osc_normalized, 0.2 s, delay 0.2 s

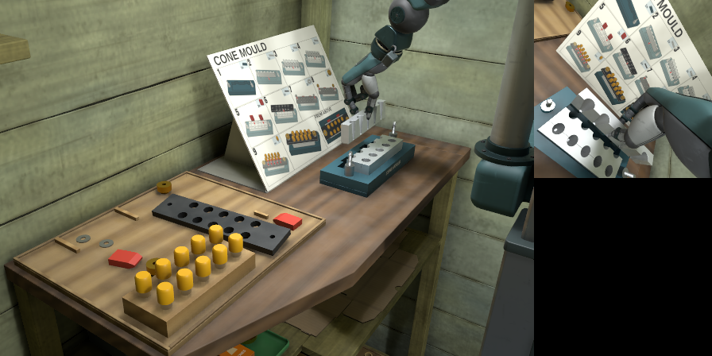R 171 510 128, 13 -16 -98, 1 99 -16, 0, tips 16 38 123, 16 59 125, 7 45 63. Base. Camera -864 49 515, 74 51 -44, 57 -82 1

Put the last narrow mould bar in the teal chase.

[0.001, -0.010, -0.105, 0.007, -0.005, -0.003, 1.00, 0.000, 0.000, 0.000, 0.000, 0.000, 0.000, 0.000, 0.000, 0.000, 0.000, 0.000, 0.000]
